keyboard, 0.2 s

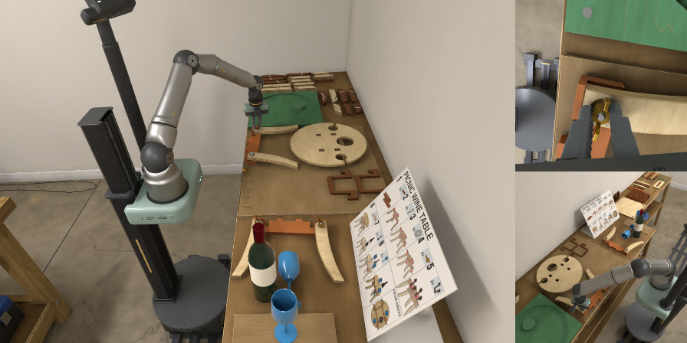R -71 866 1463, -4 100 0, 98 4 21, 16. Base. Camera 929, -5 62 78, 100 8 0

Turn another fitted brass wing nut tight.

> k1 e24 x16
